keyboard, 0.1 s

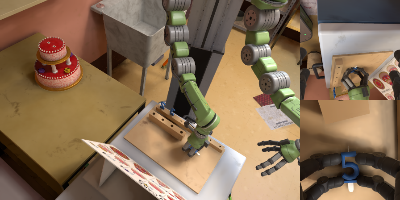R 300 982 524, 0 100 0, 76 0 66, 17, tips 18 -18 130, 18 15 130, -18 17 131, -18 -17 131. L 567 876 442, -58 81 6, -43 -25 -87, 126, tips 19 74 146, 18 -74 146, -18 -74 146, -18 74 146. Base. Camera 990, 7 77 64, 100 -10 0

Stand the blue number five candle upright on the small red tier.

R> r3 x15
